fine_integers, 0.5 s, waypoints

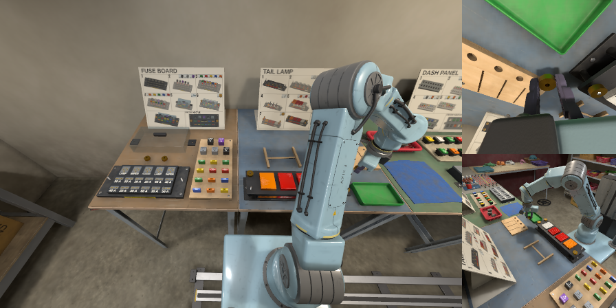R 400 -313 75, 1 1 -100, -72 69 0, 24. Base. Camera 18 186 575, 66 1 -76, 2 -100 0
39952,-31281,7453,-12272,28814,110,2411,0,0,0

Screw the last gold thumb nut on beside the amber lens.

38018,-23829,12109,-22578,21710,107,1379,-2,-16,0
